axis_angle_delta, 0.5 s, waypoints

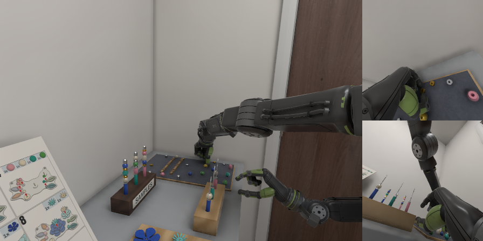R 415 156 59, 69 68 -26, 31 5 95, 15, tips 15 26 125, 15 68 125, 7 43 74, -10 40 66, -22 39 60. L 699 60 3, 0 0 -100, -86 52 0, 11, tips 17 -29 106, 18 -65 107, 6 -43 74, -10 -40 66, -21 -39 60. Base. Camera -19 677 404, 82 -54 -21, -54 -84 3

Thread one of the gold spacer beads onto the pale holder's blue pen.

right position: 0.1 0.0 0.0; rotation: -0.79 0.60 0.07 0.1; gripper: 1.5; thumb: 0.0 0.0 0.0; index: 0.0 0.1 0.1; ring: 0.0 0.0 0.0; little: 0.0 0.0 0.0
left position: -0.1 0.0 0.1; rotation: 0.59 0.79 -0.15 0.2; gripper: 0.4; thumb: 0.0 -0.5 0.0; index: 0.0 0.4 0.1; middle: 0.0 0.0 -0.1; ring: 0.1 0.0 -0.1; little: 0.0 0.0 0.0
base: 0.0 0.0 0.0
